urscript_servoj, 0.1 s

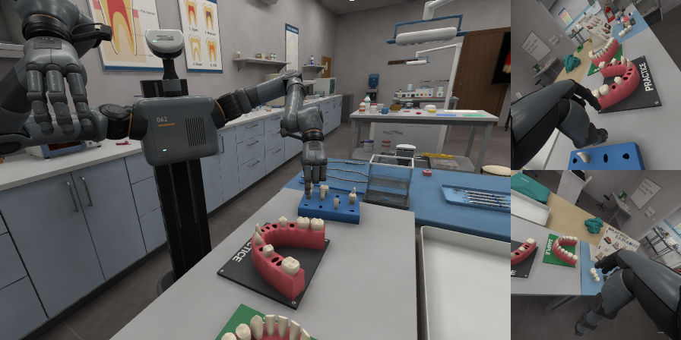R joints 62 74 -18 116 77 -103 47, 547 -259 366, 0 0 -100, 100 0 0, 96, tips 17 -13 122, 29 106 123, 6 107 125, -18 107 121. L joints 103 99 -116 127 82 -24 23, 556 248 118, 9 -9 -99, -84 52 -12, 22, tips 16 -20 123, 26 -73 125, 6 -44 74, -13 -41 65. Torso joints 608. Base. Camera 1055 -203 410, -83 45 -33, 49 87 -5
servoj([1.0835, 1.2829, -0.3174, 2.0173, 1.3408, -1.7917, 0.8264]) # right
rq_move(0) # right
set_thumb([0.017, -0.013, 0.122]) # right
set_index([0.029, 0.106, 0.123]) # right
set_middle([0.006, 0.107, 0.125]) # right
set_ring([-0.018, 0.107, 0.121]) # right
servoj([1.8047, 1.7195, -2.0159, 2.2226, 1.4229, -0.4200, 0.3949]) # left
rq_move(197) # left
set_thumb([0.016, -0.020, 0.123]) # left
set_index([0.026, -0.073, 0.125]) # left
set_middle([0.006, -0.044, 0.074]) # left
set_ring([-0.013, -0.041, 0.065]) # left
set_torso([0.608])
set_base([0.000, 0.000, 0.0000])

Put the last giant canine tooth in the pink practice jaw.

servoj([1.0812, 1.2847, -0.3163, 2.0163, 1.3400, -1.7901, 0.8235]) # right
servoj([1.7993, 1.9590, -2.0122, 2.2951, 1.7433, -0.4383, -0.0492]) # left
set_middle([0.006, -0.044, 0.075]) # left
set_ring([-0.013, -0.041, 0.066]) # left
set_base([0.000, 0.000, -0.0003])
